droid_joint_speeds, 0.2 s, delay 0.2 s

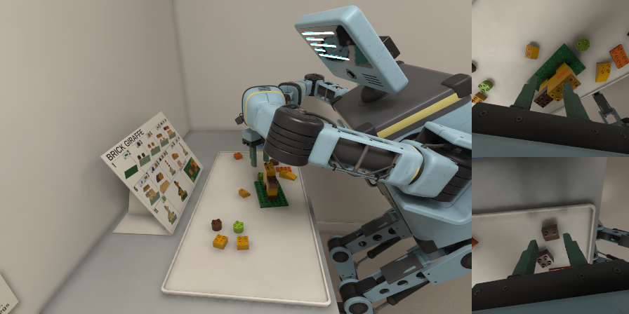R joints 144 68 -108 131 -84 86 -37, 397 -295 63, 0 -1 -100, -99 -14 0, 44. L joints 141 13 -95 95 108 -88 34, 470 -3 138, -1 -1 -100, -74 -68 1, 44. Torso joints 313. Base. Camera 441 766 531, 13 -89 -44, -99 -12 -5

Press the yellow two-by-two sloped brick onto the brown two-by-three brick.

[0.00, 0.00, 0.00, 0.00, 0.00, 0.00, 0.00, 0.60, -0.03, -0.02, -0.25, -0.20, 0.00, 0.20, 1.71, 0.60, -0.001, 0.000, 0.000, 0.00]
